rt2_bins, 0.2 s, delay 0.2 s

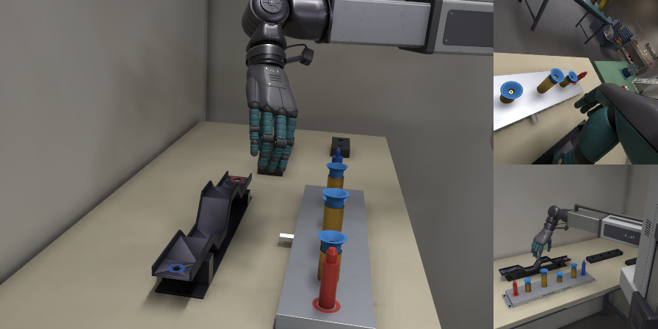R 394 567 979, 15 7 -99, -79 61 -8, 78, tips 15 1 122, 21 94 122, 4 94 123, -13 94 120, -28 94 102. Base. Camera -15 1224 1214, 54 -78 -32, -81 -58 4

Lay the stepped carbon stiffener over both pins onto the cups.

0 138 128 119 123 125 156 43 128 128 128 128 128 128 128 128 128 128 128 128 128 128 128 128 128 128
